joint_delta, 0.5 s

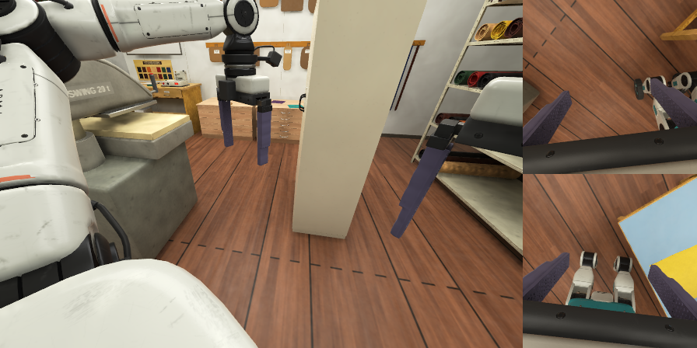R joints 130 10 -93 85 -51 97 -104, 373 9 337, 0 0 -100, 0 -100 0, 128. L joints -9 126 21 94 126 -97 16, 386 424 320, 0 0 -100, 0 -100 0, 128. Torso joints 325. Base. Head 49 32. Camera 130 68 517, 56 64 -52, 75 -66 0

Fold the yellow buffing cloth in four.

R500499500500500501500500 L502498499502499501501500 B522496317
